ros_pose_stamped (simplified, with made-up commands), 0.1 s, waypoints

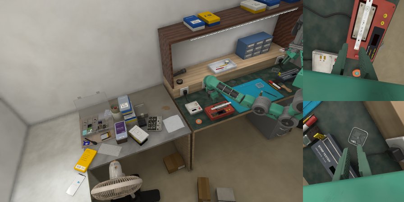R 335 -559 100, 30 31 -90, 72 -69 0, 19. L 534 294 117, -9 -19 -98, -91 42 0, 28. Base. Camera -28 1292 1252, 60 -40 -69, -66 -73 -14
right_pose: {position: {x: 0.3346, y: -0.5587, z: 0.1001}, orientation: {x: -0.898, y: -0.382, z: -0.201, w: 0.085}}
right_gripper: {position: 0.0189}
left_pose: {position: {x: 0.5337, y: 0.2940, z: 0.1172}, orientation: {x: 0.538, y: -0.836, z: 0.057, w: 0.091}}
left_gripper: {position: 0.0278}
base: {forward: 0.0000, left: 0.0000, turn_left: 0.000}

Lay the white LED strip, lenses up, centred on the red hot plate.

finished: true
